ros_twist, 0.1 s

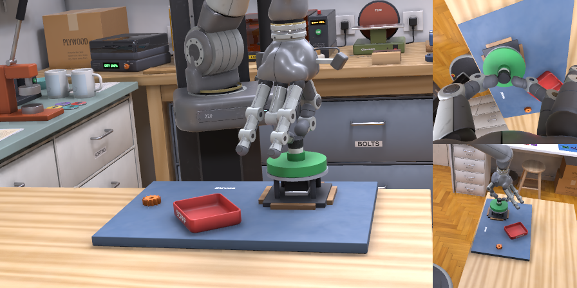R 615 93 130, 0 0 -100, 78 -62 0, 25, tips 0 -25 158, 30 125 157, 0 23 161, -30 125 157. Camera 1838 -117 445, -97 6 -25, 8 99 -8

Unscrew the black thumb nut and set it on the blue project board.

twist: {linear: {x: -0.006, y: 0.005, z: -0.001}, angular: {x: 0.00, y: 0.00, z: -2.07}}
gripper: {position: 0.025}
thumb: {thumb_x: 0.000, thumb_y: 0.000, thumb_z: 0.000}
index: {index_x: 0.000, index_y: 0.000, index_z: 0.000}
middle: {middle_x: 0.000, middle_y: 0.000, middle_z: 0.000}
ring: {ring_x: 0.000, ring_y: 0.000, ring_z: 0.000}
